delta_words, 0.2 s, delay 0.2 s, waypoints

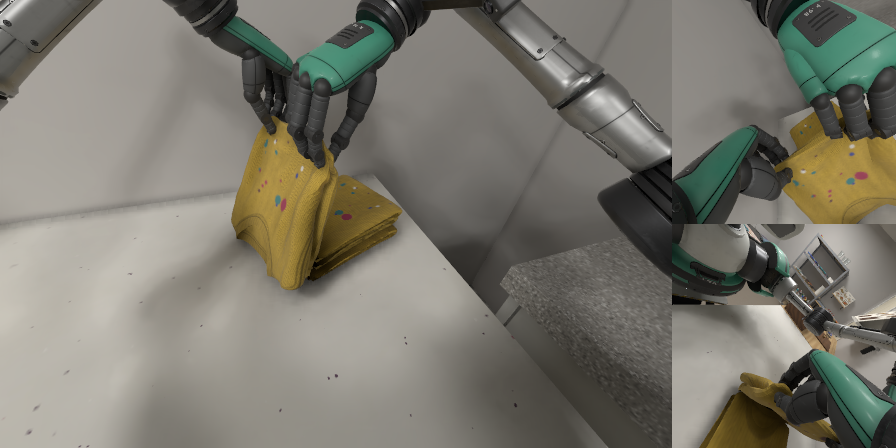R -9 131 297, -17 99 1, -77 -12 -62, 2, tips 17 42 122, 19 60 125, 4 58 125, -13 54 122, -28 56 109. L -95 133 401, -7 100 -1, -78 -6 -63, 2, tips 15 -43 122, 21 -61 125, 4 -60 125, -13 -55 122, -27 -57 109. Base. Head -2 22. Camera 1162, 1 63 77, 100 -1 0

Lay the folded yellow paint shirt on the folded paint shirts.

R right 9 down 4 away 6 tipnear 1 tipleft 1 close 2t503527486i501480492m500492497r500499499l500501500 L right 9 down 4 away 8 tipright 2 close 2t503474486i499518493m501510496r500500500l500500500 B500500500 E500501
